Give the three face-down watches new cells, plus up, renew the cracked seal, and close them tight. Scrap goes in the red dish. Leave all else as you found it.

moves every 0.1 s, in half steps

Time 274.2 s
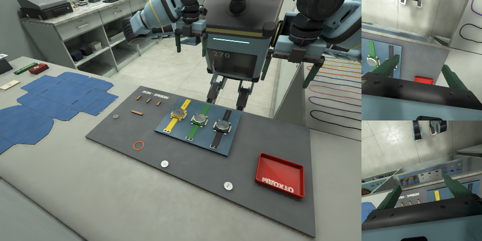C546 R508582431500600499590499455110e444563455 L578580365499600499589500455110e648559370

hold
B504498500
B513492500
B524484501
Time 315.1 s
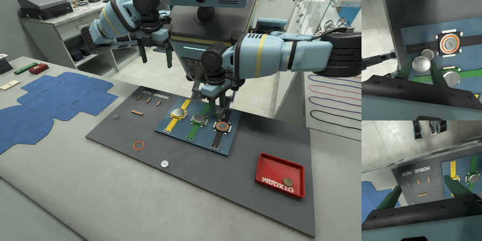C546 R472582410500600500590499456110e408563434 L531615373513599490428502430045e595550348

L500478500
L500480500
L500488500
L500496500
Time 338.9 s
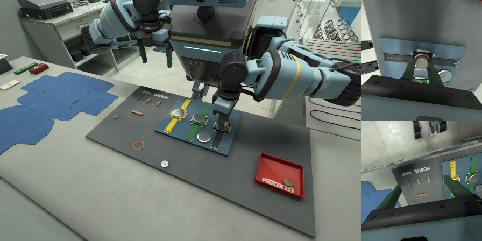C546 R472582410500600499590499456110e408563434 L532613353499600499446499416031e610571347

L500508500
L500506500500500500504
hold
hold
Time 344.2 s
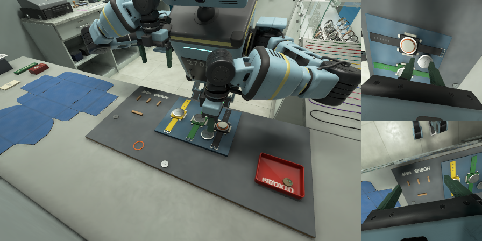C546 R472582410500600499590499456110e408563434 L523607348499600499458499409036e599568345

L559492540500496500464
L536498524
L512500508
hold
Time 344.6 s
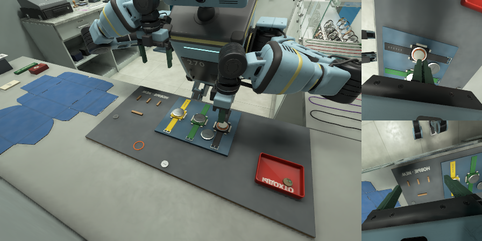C546 R472582410500600500590499456110e408563434 L530607352499600499459499409000e606568347

L500502500502500499500
hold
L497500499500500500500
L486500493
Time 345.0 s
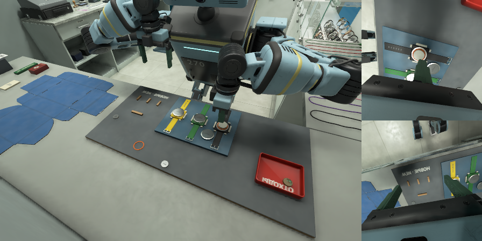C546 R472582410500600499590499456110e408563434 L529607352499600500459499409000e606568346

L473502483500498500540
L460512474500498500540
L452522469500498500540
L458524474500498500536
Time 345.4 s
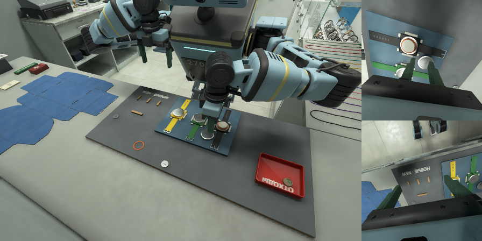C546 R472582410500600500590499456110e408563434 L520610346499600500461500408040e598569345

L471520484
L486512493
L497504497
L502500499500498500500
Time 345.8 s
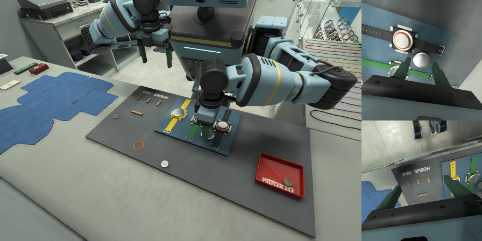C546 R472582410500600499590499456110e408563434 L517612345499600500461500408055e595571344

hold
L500500500
hold
L500502500
L500512500
L500520500
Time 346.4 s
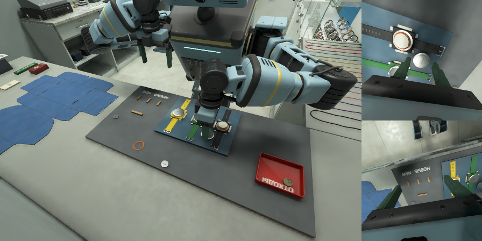C546 R472582410500600499590499456110e408563434 L518613345499600500462500408055e595571344

L500520500
L500516500
L500510500
L500506500
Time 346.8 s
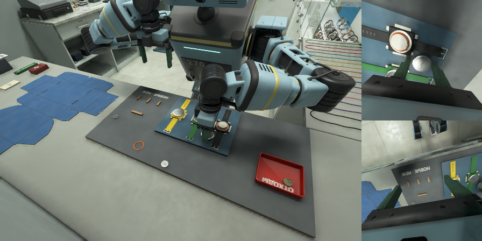C546 R472582410500600500590499456110e408563434 L518617345499600500462500408055e595573344

L500504500
hold
hold
L500500500500500500460
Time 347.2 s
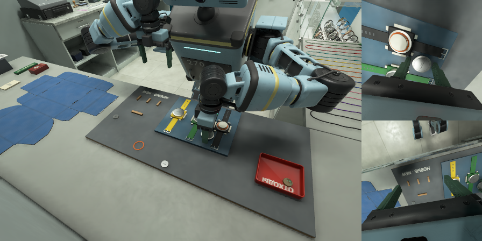C546 R472582410500600499590499456110e408563434 L518617345499600500462500408055e595573344

L500500500500500500460
L500500500500500500460
L500500500500500500490
L500498500500500500490
L500492500500500500490
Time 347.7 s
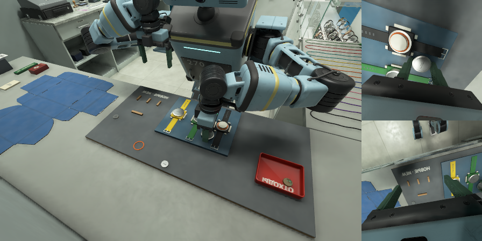C546 R472582410500600500590499456110e408563434 L518617345499600500462500408045e595573344

L503478503
L512460508
L533454521500502500500
L557462536e557474510
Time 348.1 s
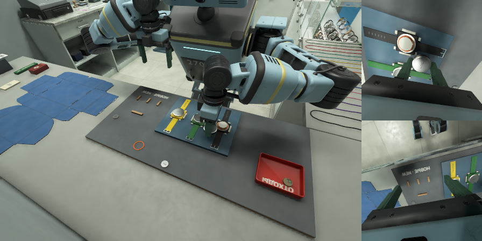C546 R472582410500600500590499456110e408563434 L521610347499600500461499408045e598570345

L562476538e563470514
L549490529e549476514
L529498518
L512500508
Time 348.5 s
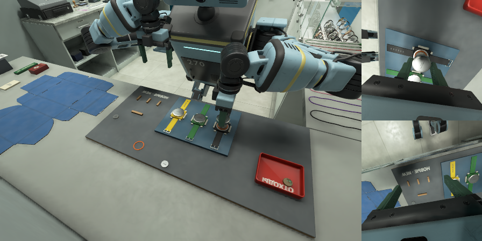C546 R472582410500600499590499456110e408563434 L532607353499600500461499408045e609565347

hold
hold
L500514500
L500528500
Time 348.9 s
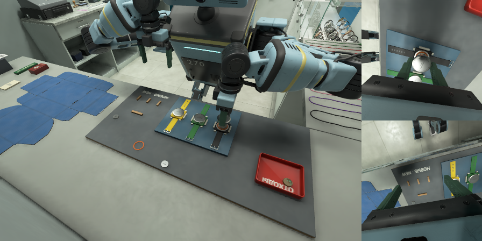C546 R472582410500600499590499456110e408563434 L532608353499600500461500408045e609566348

L500530500
L500526500
L500518500
L499510498
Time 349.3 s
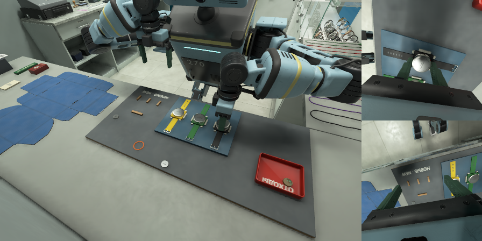C546 R472582410500600500590499456110e408563434 L532614353499600500461500408045e610569347

L500508500
L500506500500508500500
L500504500500548500500
L500502500500588500500
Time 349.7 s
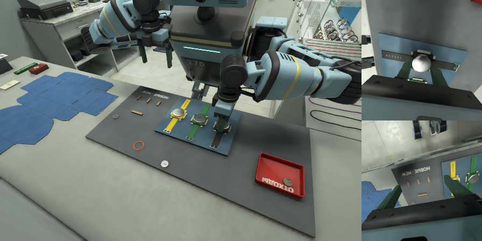C546 R472582410500600499590499456110e408563434 L532615353499600500447499415045e610570347

L500502500500604500500e500500500
L500502500500608500500
L500502500500610500500
L500502500500610500500
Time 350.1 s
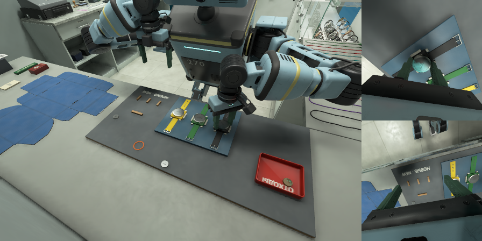C546 R472582410500600499590499456110e408563434 L532615353499600500402499480045e610571347

L500502500500610500500
L500502500500608500500e500498500
L500502500500608500500
L500502500500608500500
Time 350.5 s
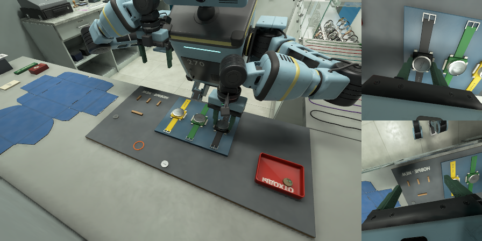C546 R472582410500600499590499456110e408563434 L532615353499600500420500559045e609571347

L500502500500610500500
L500502500500610500500
L500502500500608500500e500500500
L500502500500608500500
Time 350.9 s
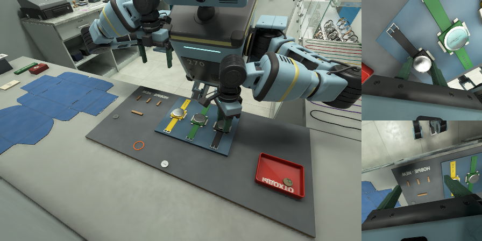C546 R472582410500600499590499456110e408563434 L532615353499600500480500598045e609572347

L500502500500610500500
L500502500500610500500
L500502500500608500500
L500500500500608500500e500500500
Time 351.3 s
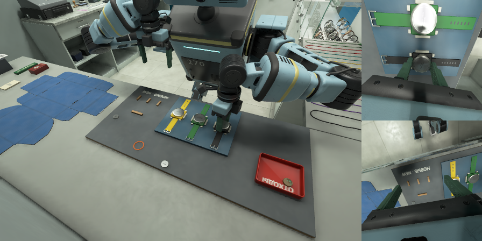C546 R472582410500600499590499456110e408563434 L532615353499600499567501574045e609574347

L500500500502608499500
L500500500502608499500
L500502500500610500500
L500502500500610500500e500502500
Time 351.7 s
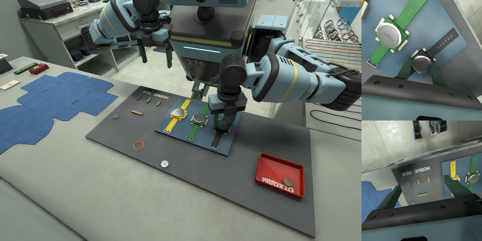C546 R472582410500600499590499456110e408563434 L532615353499600499600501500045e609575347

L502500499502608499500
L502500499500608500500
L500500500500608500500
L500500500500608500500e496498500
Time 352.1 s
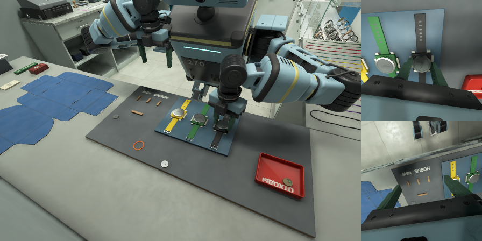C546 R472582410500600499590499456110e408563434 L532615353499600500568501426045e609576347

L500500500500610500500
L500500500500602500500
L500500500500562500500
L500500500500522500515
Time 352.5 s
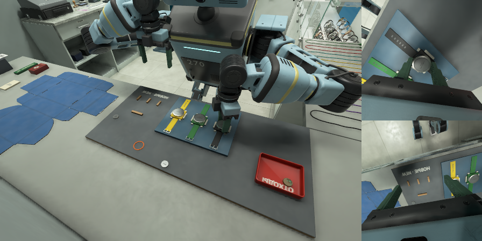C546 R472582410500600500590499456110e408563434 L532615353499600500508500400045e609576347

L500500500500504500509
hold
hold
L500500500500492500500
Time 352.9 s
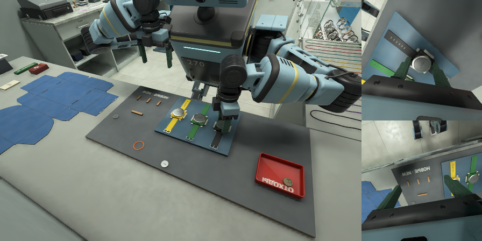C546 R472582410500600499590499456110e408563434 L532615353499600500504500400054e609576347

L500500500500454500500
L500500500500412500500e500496500
L500500500500394500500
L500500500500392500500
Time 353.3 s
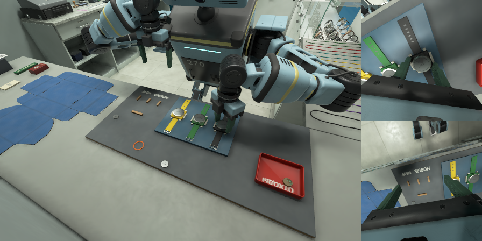C546 R472582410500600500590499456110e408563434 L532615353499600500556500417054e609576347

L500500500500390500500e504494500
L500500500500390500500
L500500500500392500500
L500500500500400500500e504494500
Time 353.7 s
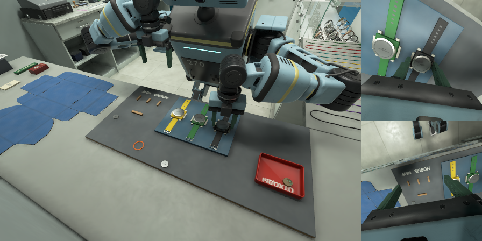C546 R472582410500600500590499456110e408563434 L532615353499600500597501476054e609575347

L500500500500436500500
hold
hold
L500500500500500500460
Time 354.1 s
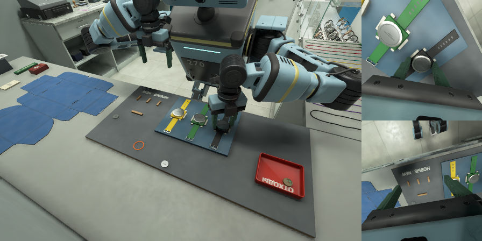C546 R472582410500600500590499456110e408563434 L532615353499600500599501514054e609574347

L500500500500500500460
L500500500500502500460
L500500500500502500490
L500500500500508500490
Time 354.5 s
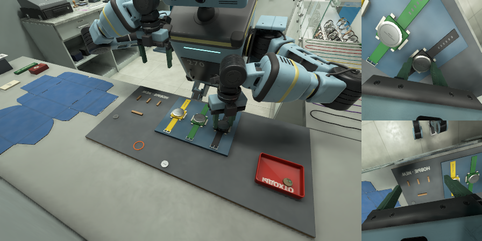C546 R472582410500600499590499456110e408563434 L532615353499600500599501514046e609574347

L500500500500546500490
L500500500500586500500
L500500500500604500500
L500500500500608500500e500500500
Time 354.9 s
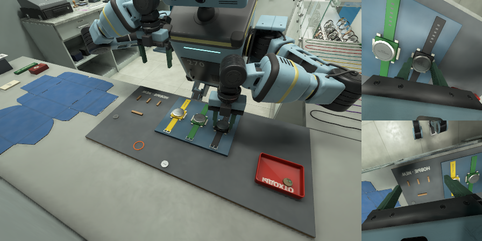C546 R472582410500600499590499456110e408563434 L532615353499600500592501460046e609576347

L500500500500610500500
L500500500500610500500
L500500500500610500500
L500500500500602500500e500500500
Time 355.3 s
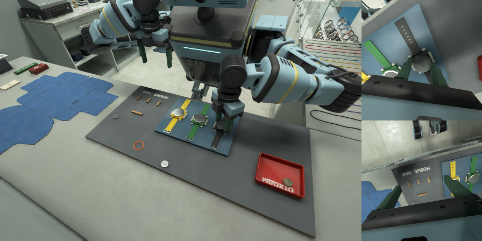C546 R472582410500600500590499456110e408563434 L532615353499600500531500405046e609577347

L500500500500562500500
L500500500500520500500
hold
hold
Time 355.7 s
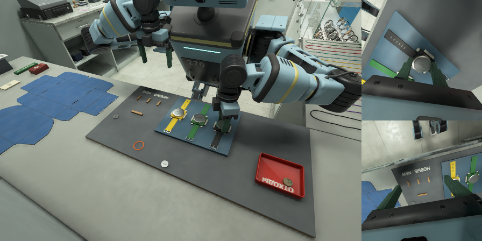C546 R472582410500600500590499456110e408563434 L532615353499600500504500400046e609576347

L500500500500500500514
L500500500500500500509
hold
hold
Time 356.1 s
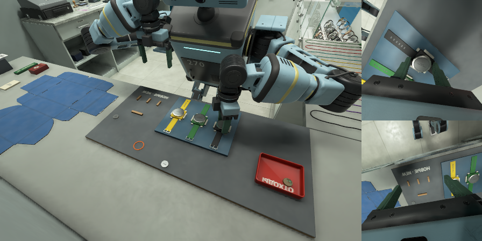C546 R472582410500600499590499456110e408563434 L532615353499600500504500400055e609576347

L500500500500476500500
L500500500500434500500
L500500500500406500500
L500500500500396500500e500494500
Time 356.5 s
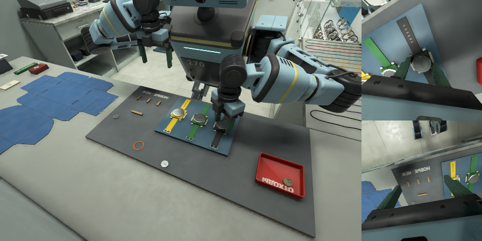C546 R472582410500600500590499456110e408563434 L532615353499600499554500416055e609576347

L500500500500396500500
L500500500500396500500
L500500500500396500500e504494500
L500500500500396500500
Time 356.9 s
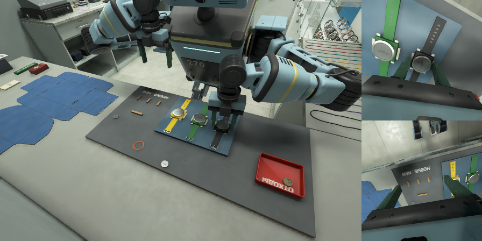C546 R472582410500600499590499456110e408563434 L532615353499600499598501480055e609575347

L500500500500396500500
L500500500500396500500
L500500500500396500500e503490501
L500500500500394500500
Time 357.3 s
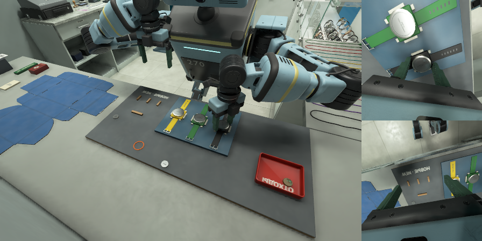C546 R472581410500600499590499456110e408563434 L532615353500600500582500557055e609574347

L500500500500394500500
L500500500501396502500
L500500500500396500500
L500500500500396500500e504494500
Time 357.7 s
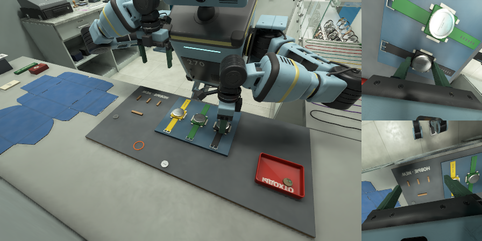C546 R472582410500600500590499456110e408563434 L532615353499600500516500599055e609574347

L500500500500396500500
L500498500500396500500
L500500500500396500500
L500500500500396500500e503490501
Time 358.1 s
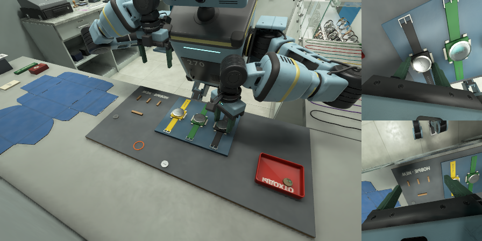C546 R472582410500600499590499456110e408563434 L532615353499600500441499581055e609573347

L500500500499396498500
L500500500499396498500
L500502500500396500500
L500500500500396500500e503490501
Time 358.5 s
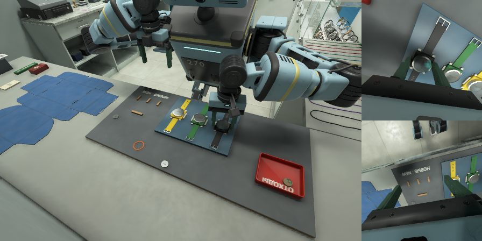C546 R472582410500600500590499456110e408563434 L532615353499600500401499514055e609572347

L500498500500396500500
L500498500500396500500
L500502500500396500500
L500502500500396500500
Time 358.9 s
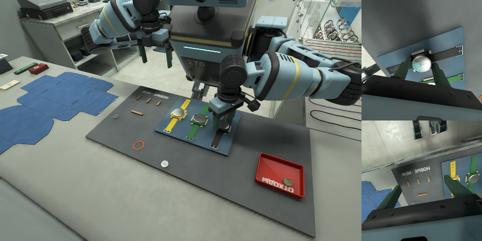C546 R472582410500600500590499456110e408563434 L532615353499600500421499439055e610570347

L500500500500420500500
L500500500500462500500
hold
hold
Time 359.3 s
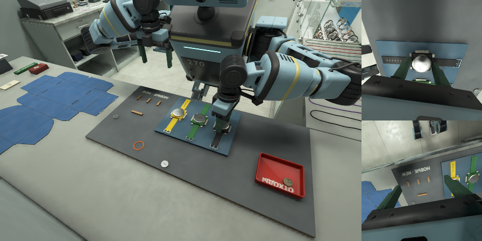C546 R472582410500600500590499456110e408563434 L532615353499600500440499420055e610570347

L500500500500500500460
L500500500500500500460
L500500500500500500460
L500500500500500500490
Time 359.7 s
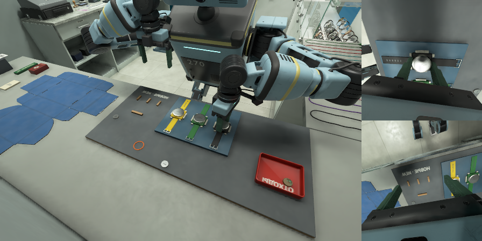C546 R472582410500600499590499456110e408563434 L532615353499600500441499420046e610570347

L500500500500524500490e500496500
L500500500500568500490
L500500500500596500500
L500500500500604500500e500500500
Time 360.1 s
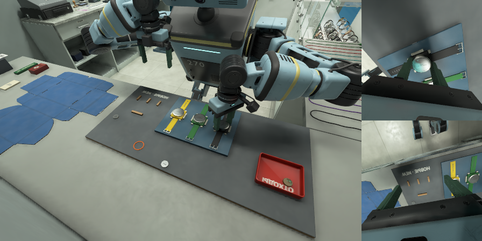C546 R472582410500600500590499456110e408563433 L532615353499600500408499462046e610571347

L500500500500606500500
L500500500500606500500
L500500500500606500500
L500498500500606500500
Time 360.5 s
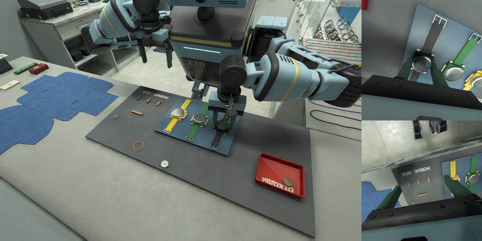C546 R472582410500600500590499456110e408563434 L532615353499600500409499541046e609572347

L500498500500606500500e500500500
L500500500500606500500
L500500500500604500500
L500500500500604500500
